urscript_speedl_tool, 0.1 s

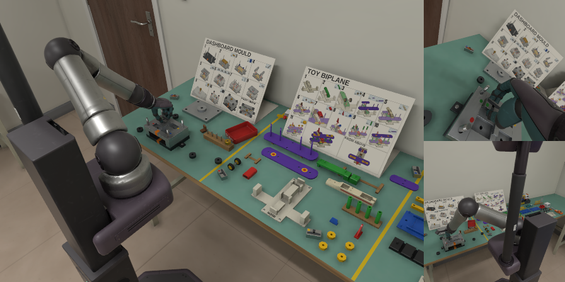R -280 861 1244, 4 100 6, 66 -7 75, 18, tips 16 31 124, 23 64 125, 7 64 125, -10 43 56, -22 42 51. Base. Camera 941, -5 63 78, 100 8 0

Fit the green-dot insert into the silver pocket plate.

speedl(in_tool([0.007, 0.005, -0.003, 0.03, -0.02, 0.07]), a=5)
rq_move(246)
set_thumb([0.000, 0.000, 0.000])
set_index([0.000, 0.000, 0.000])
set_middle([0.000, 0.000, 0.000])
set_ring([0.000, 0.000, 0.000])
set_little([0.000, 0.000, 0.000])
set_base([0.000, 0.000, 0.00])
